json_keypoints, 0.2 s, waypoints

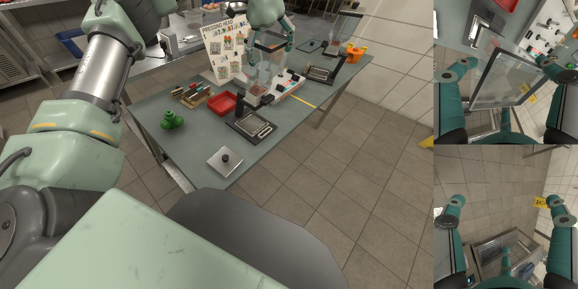R 403 -372 453, 54 -13 -83, 51 -74 44, 142, tips 0 -82 147, 71 41 147, -71 41 147. L 650 142 343, 36 -14 -92, 75 63 19, 109, tips 0 64 147, 52 -30 147, -54 -31 147. Base. Head 27 52. Camera 93 32 562, 55 28 -79, 45 -89 0
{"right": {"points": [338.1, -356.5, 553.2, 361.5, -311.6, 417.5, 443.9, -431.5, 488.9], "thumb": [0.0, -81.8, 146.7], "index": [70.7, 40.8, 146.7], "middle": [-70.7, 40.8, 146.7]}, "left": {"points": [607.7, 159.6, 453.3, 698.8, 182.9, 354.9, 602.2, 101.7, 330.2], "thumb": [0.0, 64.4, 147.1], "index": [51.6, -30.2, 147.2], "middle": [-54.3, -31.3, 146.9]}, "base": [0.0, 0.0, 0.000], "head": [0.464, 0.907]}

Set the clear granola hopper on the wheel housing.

{"right": {"points": [338.0, -356.4, 553.1, 361.5, -311.5, 417.5, 443.9, -431.4, 489.0], "middle": [-70.7, 40.8, 146.8]}, "left": {"points": [607.3, 160.0, 446.1, 692.9, 178.6, 346.2, 607.4, 106.7, 324.4], "thumb": [0.0, 40.6, 147.1], "index": [24.4, -12.6, 144.2], "middle": [-23.4, -9.3, 142.8]}, "base": [-0.1, 0.3, 0.000], "head": [0.462, 0.907]}
